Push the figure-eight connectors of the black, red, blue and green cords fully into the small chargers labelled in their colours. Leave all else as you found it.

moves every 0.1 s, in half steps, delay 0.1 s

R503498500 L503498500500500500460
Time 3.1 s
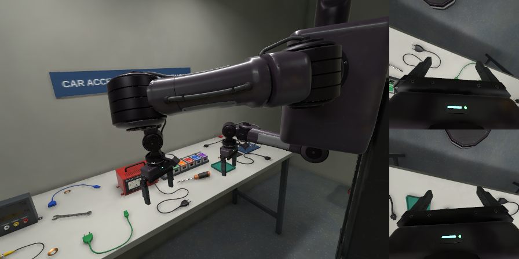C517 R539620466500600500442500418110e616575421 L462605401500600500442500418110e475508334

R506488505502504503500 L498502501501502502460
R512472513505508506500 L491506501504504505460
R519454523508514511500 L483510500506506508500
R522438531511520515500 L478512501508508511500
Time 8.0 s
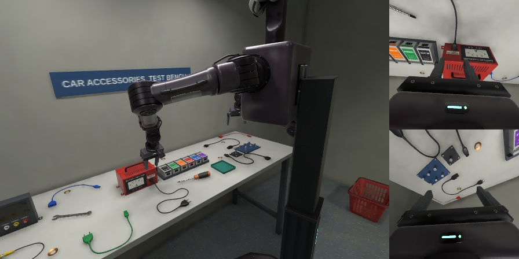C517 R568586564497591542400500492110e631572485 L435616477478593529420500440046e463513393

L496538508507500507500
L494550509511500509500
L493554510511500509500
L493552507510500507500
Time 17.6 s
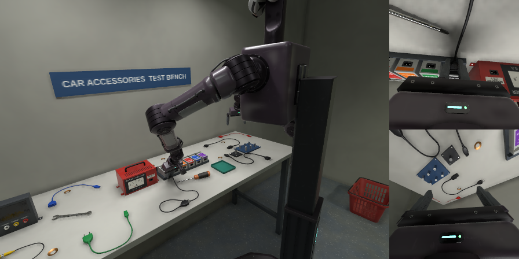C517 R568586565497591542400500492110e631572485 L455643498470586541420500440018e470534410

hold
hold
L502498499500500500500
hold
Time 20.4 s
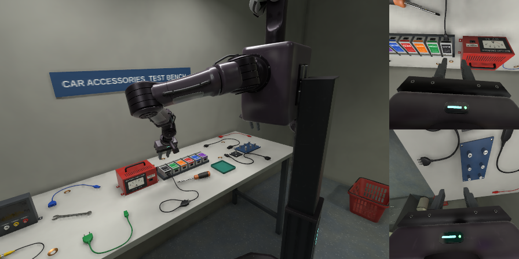C517 R609602574531594514458500591046e639569491 L451602483475586543414501449034e464511381

R569526514500562503500 L478428466498510501500
R569528514500562503500 L475430461500510500500
R569526514501562504500 L473438455499512498500
R568526513501562504500 L468444452499514498500
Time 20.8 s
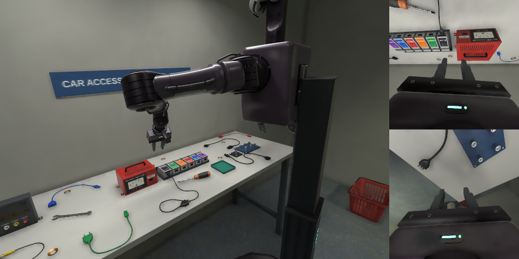C517 R624609578531595498505500600046e636570495 L445586475478587545410500456034e467505370

R567528514502562503500 L464452447500516500500
R566528517502562503500 L461460442500516500500
R566528517502562503500 L460466438499518498500
R566526517504562502500 L459470436497518500500
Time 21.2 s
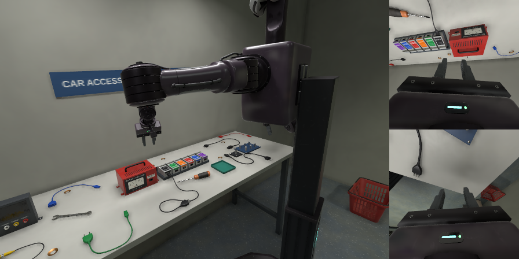C517 R639615581524596485551501586046e633569502 L437576463484587547406500467034e472502360

R566526517504562502500 L459472436498518501500
R564528518504562502500 L458472439500518500500
R564528518504560502500 L461474439500518500500
R563524519504556499500 L466476446500514500500
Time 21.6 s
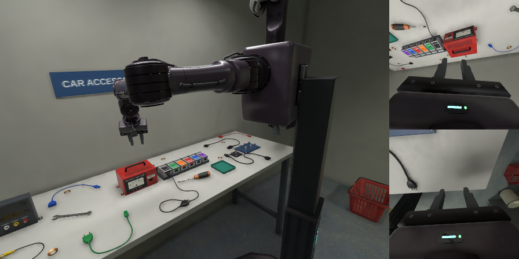C517 R653622585513597478585501552046e631567512 L428570450491587548402500481034e476501354

R554522518504552499500 L470478455500512500500
R544518513503542500500 L477484465498510501500
R530512508503528500500 L485490472498508501500
R515504504502514499500 L493494483
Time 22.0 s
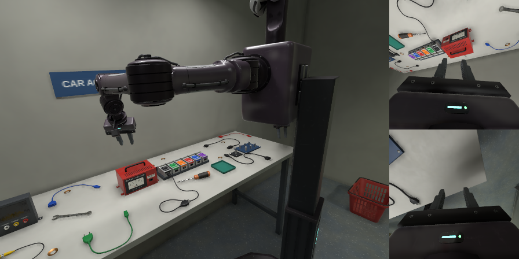C517 R664626589504597477598501518046e630563521 L422566441495587548401500490034e477500353

R506500501502504499500
R502498499
hold
hold
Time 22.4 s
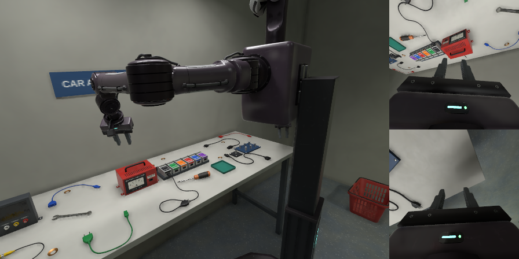C517 R665627589503597478599500514046e630562522 L421566439495588548400500491034e477500353

hold
hold
L500500500
hold
L502498499
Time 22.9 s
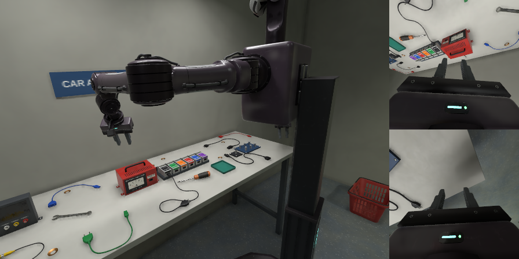C517 R665627589503597478599500515046e630562522 L421566440495588548400500491034e477500354

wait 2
B500498502
B500491508
B501481517
B501471526
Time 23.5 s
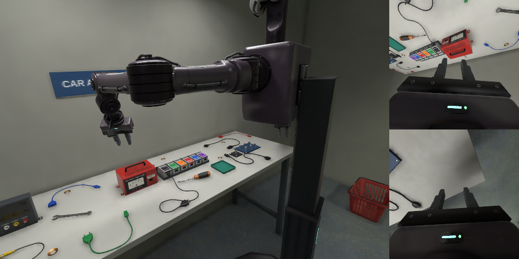C517 R664626592504598478599500516046e630562526 L422566438495587548401500489034e482500354

B501463533
B501455539
L507496503500500500500 B502449545
B502446549
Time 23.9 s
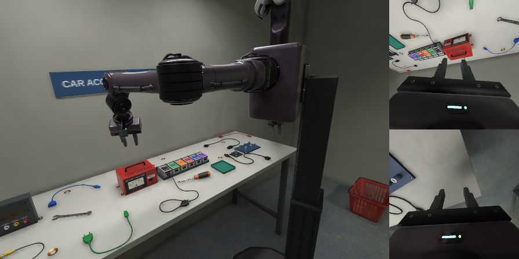C517 R657627614506597479596500527046e631562546 L433566435489588547402500478034e503500357

B503444551
L499502498 B503443551
B503444550
B502447548
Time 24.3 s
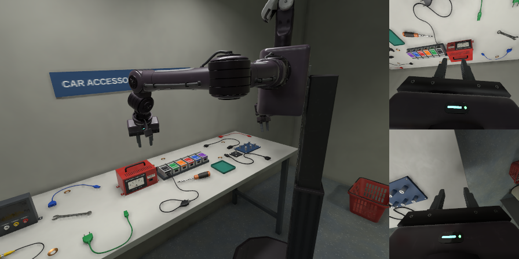C517 R642627643509597480591500542046e627562571 L449566431482588545407500463034e530500366

B502451544
B501458538
B501466531
B501474524
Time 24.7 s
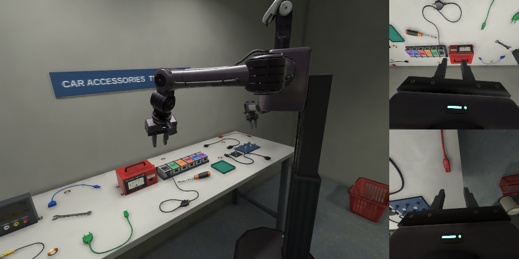C517 R627627666512597481585500553046e621563590 L463566431477588542412500452034e550500374

B500483515
R501496494 B500493507
hold
hold
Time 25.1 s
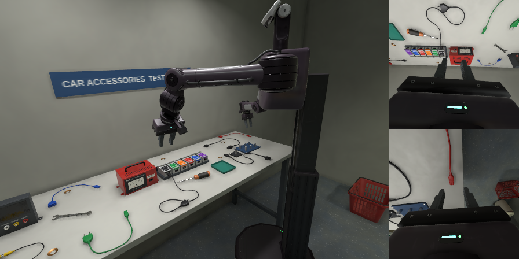C517 R622627671513597481583500556046e620563594 L467566430475588541414500448034e555500377

hold
hold
hold
R500524500497500500500
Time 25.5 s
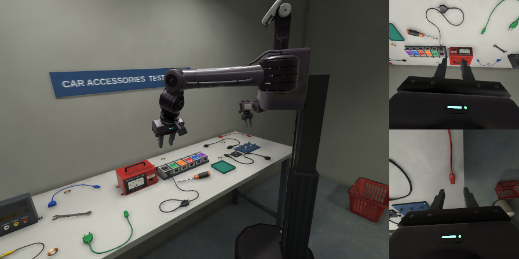C517 R622627671513597481583500556046e620562595 L467566429475588541414500448034e555500377

R498544494495502496500
R496552491494502495500
R495552494495502496500
R498550497496502498500
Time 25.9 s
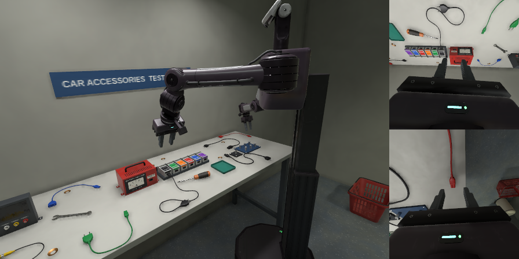C517 R621636670515596477583500555046e615560599 L467566430475588541414500448034e555500377

R499544498
R500534497499500498500
R500528497
R502520499
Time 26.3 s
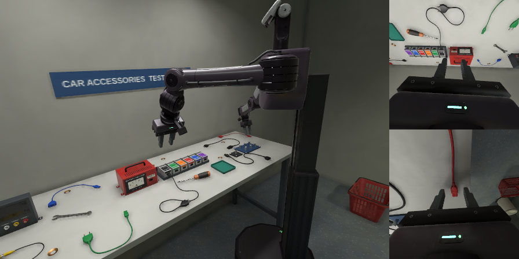C517 R620646669516595475584500555046e612555604 L467566430475588541414500448034e555500377

R502516499
hold
hold
hold
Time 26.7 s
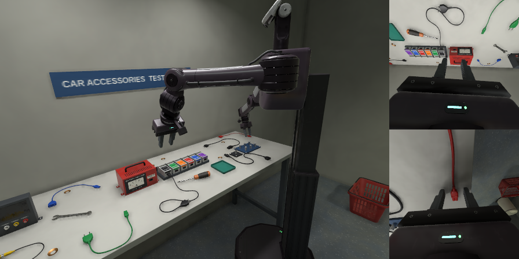C517 R620648669516595475584500555046e612554605 L467566429475587541414500448034e555500377

hold
R502504499501500502460 L503498500
R502504499501500502460
R502504499500500500460
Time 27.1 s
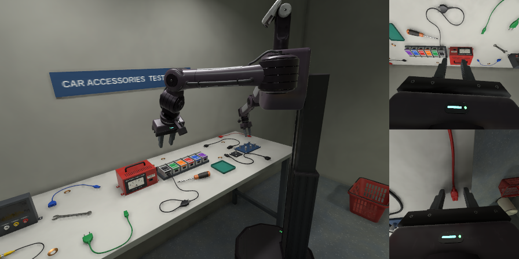C517 R620648669516596475584500554046e612554605 L467566429475588541414500448034e555500377

R502504499500500500460
hold
hold
hold
